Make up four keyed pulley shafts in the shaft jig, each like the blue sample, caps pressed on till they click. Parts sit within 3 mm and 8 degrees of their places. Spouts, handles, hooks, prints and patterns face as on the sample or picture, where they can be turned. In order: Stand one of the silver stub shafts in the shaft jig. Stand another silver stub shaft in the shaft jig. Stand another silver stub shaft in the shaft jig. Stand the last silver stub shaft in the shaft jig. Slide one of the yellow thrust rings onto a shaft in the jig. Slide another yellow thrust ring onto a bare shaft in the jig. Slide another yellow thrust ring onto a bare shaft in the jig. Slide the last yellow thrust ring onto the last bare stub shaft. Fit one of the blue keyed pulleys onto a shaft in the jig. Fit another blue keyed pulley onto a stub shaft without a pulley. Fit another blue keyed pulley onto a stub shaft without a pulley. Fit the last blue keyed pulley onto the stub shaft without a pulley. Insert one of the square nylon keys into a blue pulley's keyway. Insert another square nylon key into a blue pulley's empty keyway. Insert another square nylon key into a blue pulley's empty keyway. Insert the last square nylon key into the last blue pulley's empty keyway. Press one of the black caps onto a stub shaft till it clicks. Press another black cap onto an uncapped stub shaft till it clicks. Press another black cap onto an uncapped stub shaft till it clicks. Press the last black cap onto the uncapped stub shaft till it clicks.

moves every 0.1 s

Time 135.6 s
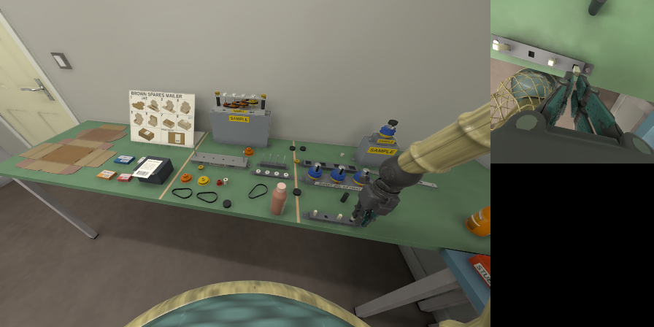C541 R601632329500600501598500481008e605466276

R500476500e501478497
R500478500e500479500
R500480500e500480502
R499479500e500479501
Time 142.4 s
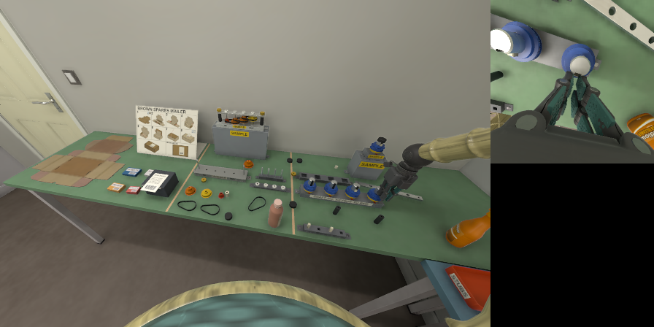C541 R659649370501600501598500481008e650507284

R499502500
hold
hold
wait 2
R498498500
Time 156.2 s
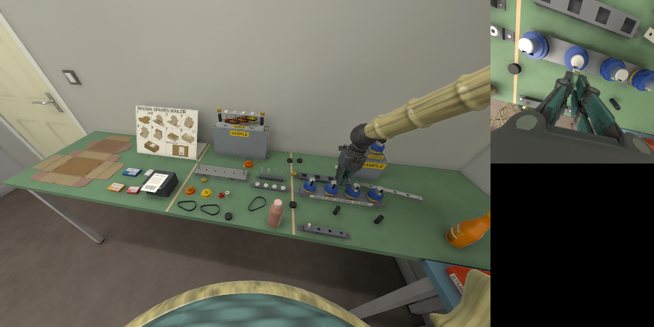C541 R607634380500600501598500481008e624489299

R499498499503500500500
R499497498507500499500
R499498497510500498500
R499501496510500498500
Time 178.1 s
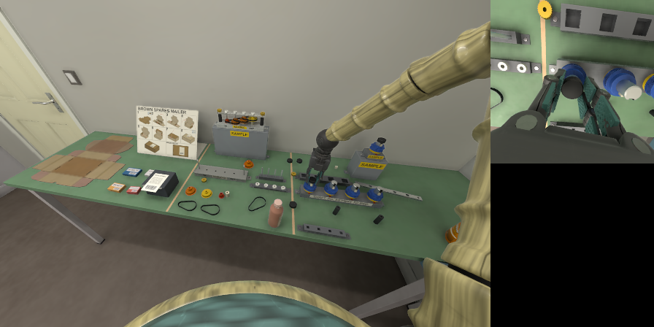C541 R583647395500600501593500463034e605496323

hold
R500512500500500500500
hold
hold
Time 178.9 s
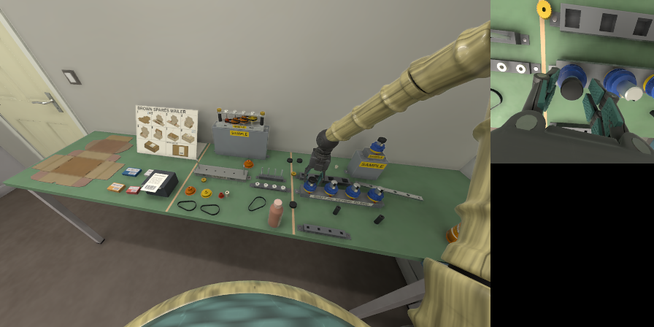C541 R583648394500600501593500462053e604496322

hold
R499497499
R499491500
R498484499500501500500
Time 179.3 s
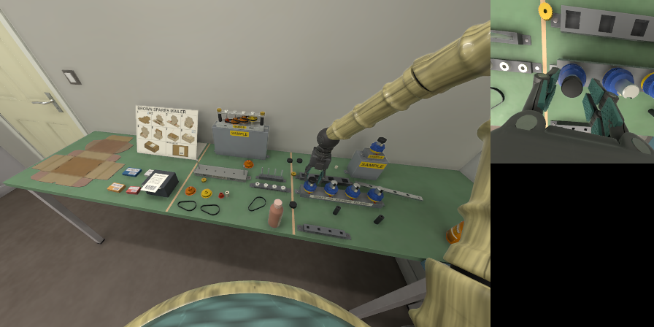C541 R583645394500600501593500462053e605495321

R492484493500505500500
R485488487500509500500
R478494483500513500500
R473500480500516500500
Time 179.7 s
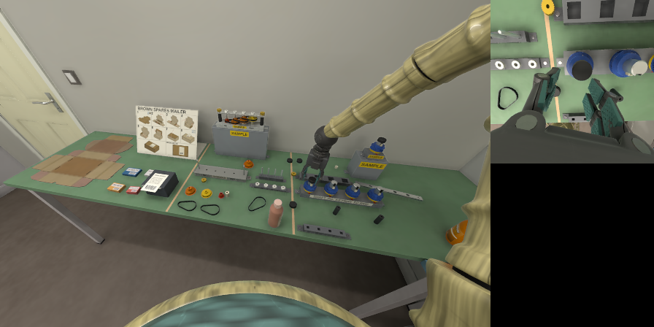C541 R576641388500600501586501448053e599489318

R473509478500517500500
R473519477499516500500
R476530480499515500500
R479537483500514500500
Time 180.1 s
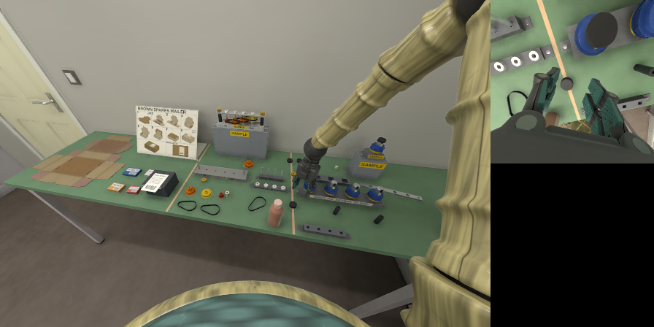C541 R565651379500600501571500429053e584487323

R481538484500512500500
R484533487500509500500
R490524491500506500500
R495516495
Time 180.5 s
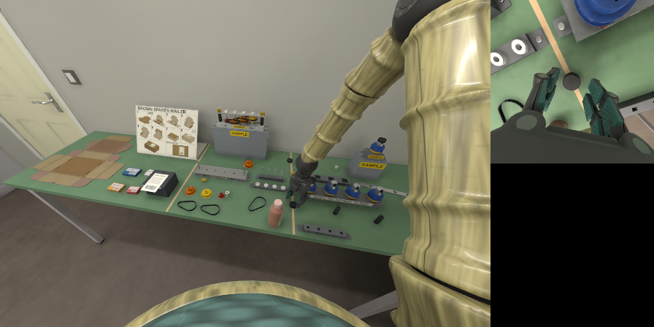C541 R559664374500600501561500421053e571493333

R498508498
hold
hold
hold
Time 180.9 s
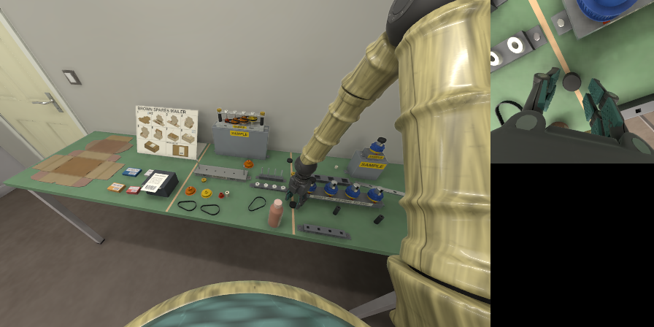C541 R559665374500600501561500421053e570495334

R499507500
R499514500
R499515500
R500512500
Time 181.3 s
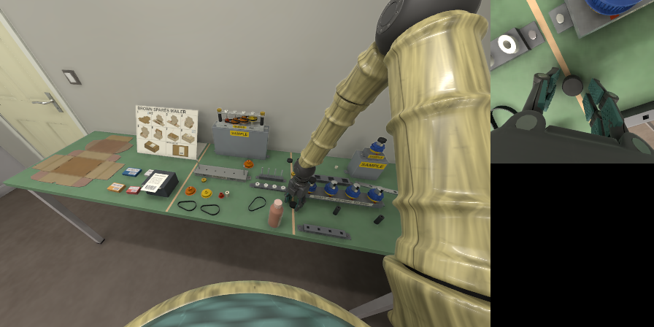C541 R558670374500600501562500421053e569498337

R500507499
R500503499
hold
R499500500500500500460
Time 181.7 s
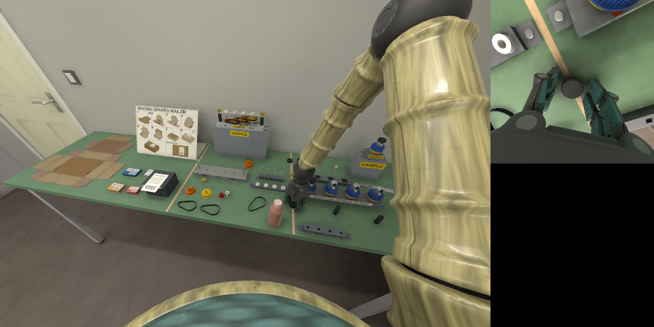C541 R559672374500600501562500421053e569500338

R499500500500500500460
R500500500500500500460
R500500500500500500466
R500498500
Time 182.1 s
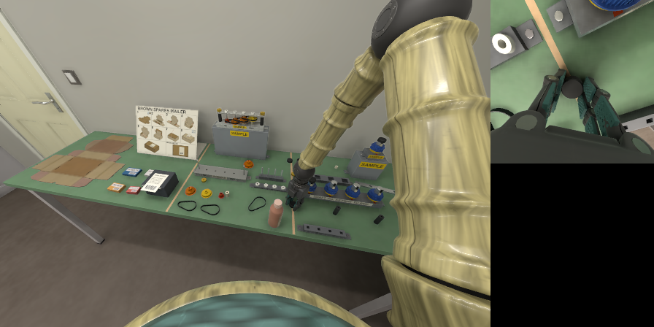C541 R558672374500600501562500421034e569500338

R500489500
R501477500e505483486
R510468502e515477479
R520462505e525476474
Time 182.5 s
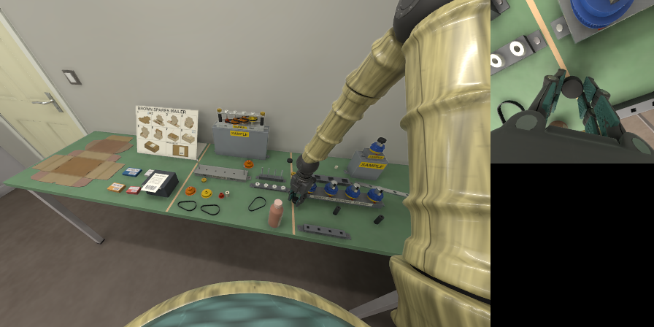C541 R562661375500600501562501421034e572494333

R527460508e533476470
R531458510e535478468
R535461511e535483469
R539466512500500500500e534489473
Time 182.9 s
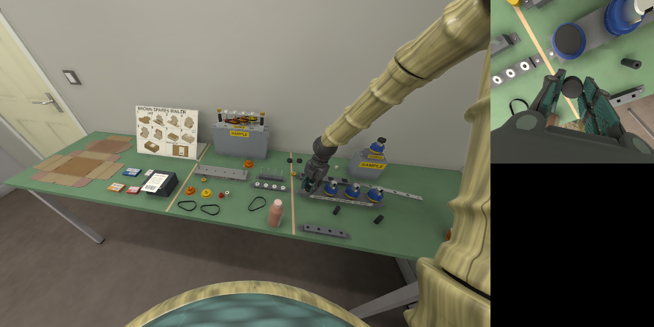C541 R576644380500600501562501421034e587484319

R545475514
R549485515
R551494515
R550499515
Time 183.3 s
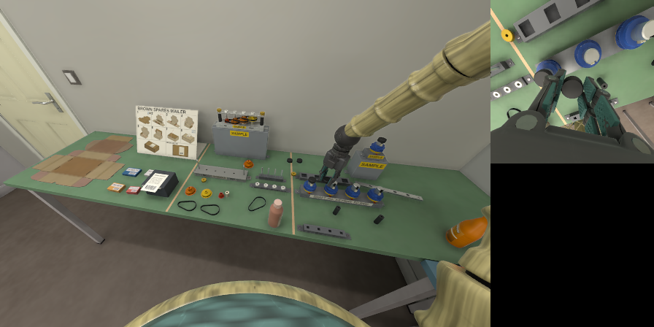C541 R597638386499600501562501421034e603485311

R542502513
R531504510
R516508505
R504512501
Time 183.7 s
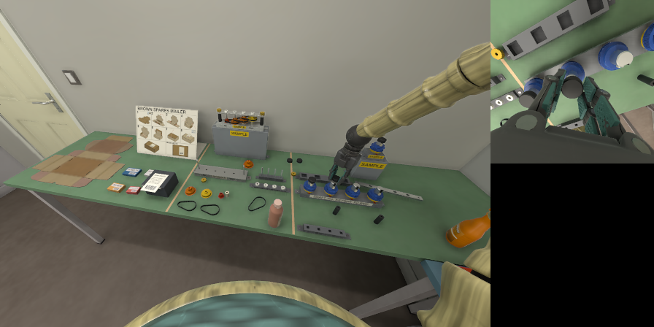C541 R609640389499600501561501421034e612491311

R499509500
hold
hold
hold
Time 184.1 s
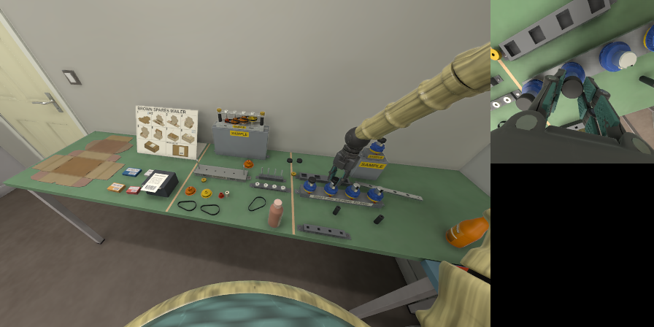C541 R609642389500600501562501421034e612492313

hold
hold
R499501500
R499503500
R499504500
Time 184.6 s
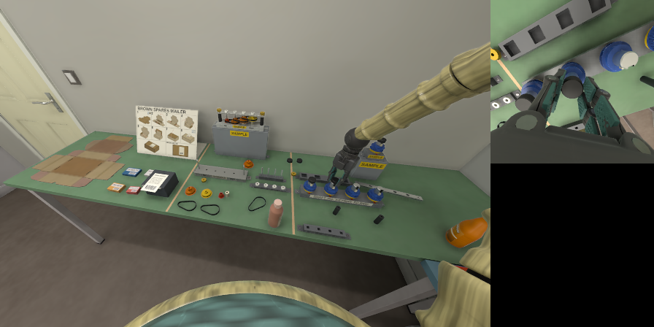C541 R609643389500600501562501421034e612492313

R499505500
R500505499
R500506499
R499505500
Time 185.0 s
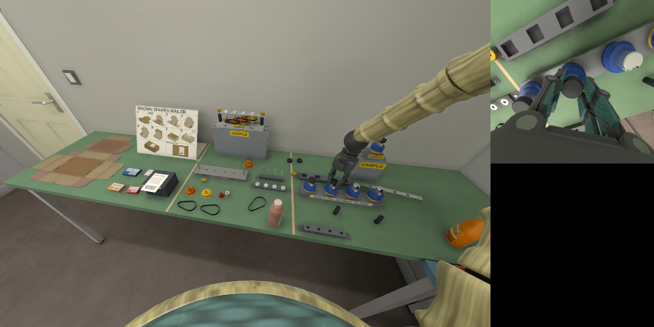C541 R609645389500600501562501421034e612493314

hold
hold
hold
R500504499
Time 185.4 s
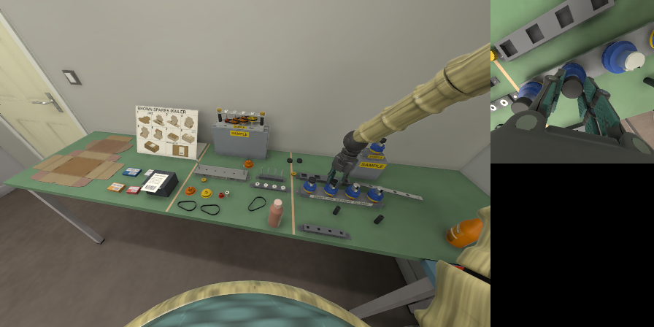C541 R609646389500600501562501421034e612494315

R500509499
R500509500
R500510499
hold
hold
